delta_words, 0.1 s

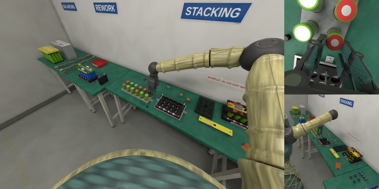R 87 568 612, 0 100 0, 57 0 82, 31. Camera 644, 0 70 71, 100 0 0

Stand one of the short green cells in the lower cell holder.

R right 1 up 4 tipaway 0 close 9
